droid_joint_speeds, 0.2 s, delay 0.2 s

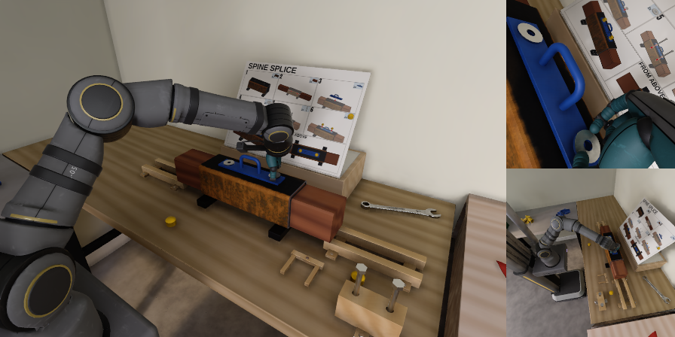R joints -18 43 -52 81 -108 -59 102, 597 -74 954, 0 0 -100, 91 42 0, 15, tips 14 20 91, 15 57 91, 5 37 54. Torso joints 510. Base. Camera 19 -413 1348, 72 50 -48, 57 -82 -2

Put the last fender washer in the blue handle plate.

[0.00, 0.00, 0.00, 0.00, 0.00, 0.00, 0.00, 1.00, 0.000, 0.000, 0.000, 0.000, 0.000, 0.000, 0.000, 0.000, 0.000, 0.000, 0.000, 0.000, 0.00]
